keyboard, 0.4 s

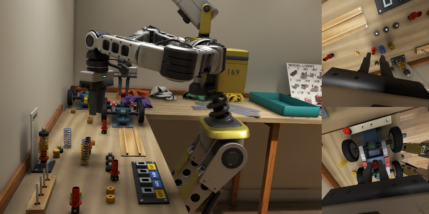R -152 261 1491, 0 100 -1, 99 0 15, 18. L -182 234 1001, 0 100 0, -42 0 -91, 26. Base. Camera 384, 1 21 98, 100 -7 0

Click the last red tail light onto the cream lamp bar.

R> d33 f6 w90 x18
